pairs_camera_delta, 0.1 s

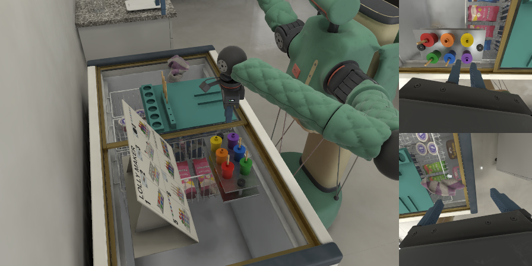R -189 -607 1615, 0 74 67, -32 -63 70, 110. L 96 -57 1120, 0 74 67, -4 -67 74, 22. Base. Camera 906, 0 -74 -67

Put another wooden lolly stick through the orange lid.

R: position x=+0 y=+0 z=+1 | L: position x=-36 y=-34 z=+27 rotation rx=+0.1 ry=-0.1 rz=+0.1 | base forward=+0 left=+0 turn_left=+0.0
